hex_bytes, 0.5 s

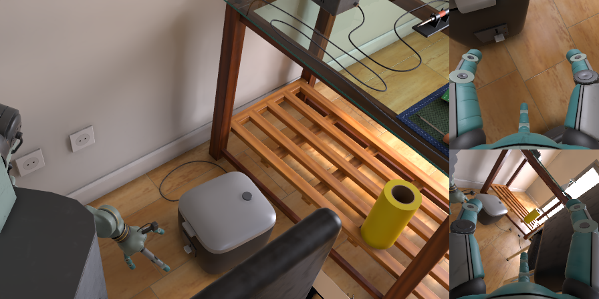R -80 1039 367, 51 8 86, 85 -23 -48, 142, tips 0 -82 147, 71 41 147, -71 41 147. L -86 1448 788, 57 82 2, 57 -38 -73, 142, tips 0 82 146, 71 -41 146, -71 -41 147. Camera 1629, 8 75 65, 100 -10 0

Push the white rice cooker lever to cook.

done
